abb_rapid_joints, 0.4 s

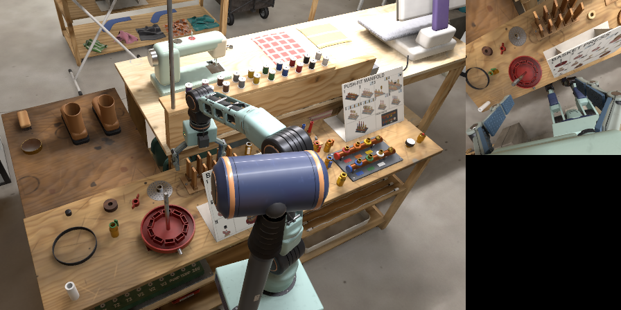R joints -24 5 -5 105 0 71 18, 412 131 384, 0 0 -100, 0 -100 0, 138. Torso joints 377. Base. Camera -443 394 1378, 63 -28 -72, -33 -94 8
MoveAbsJ [-23.8,4.6,-5.2,104.8,0.5,70.6,18.5], vmax, fine, tool0;
g_MoveTo 138.0;
Set_torso [376.6];
Set_base [0.0,0.0,0.0];

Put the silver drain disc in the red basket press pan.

MoveAbsJ [-25.5,7.9,-4.6,104.5,-2.4,65.5,25.9], vmax, fine, tool0;
g_MoveTo 115.0;
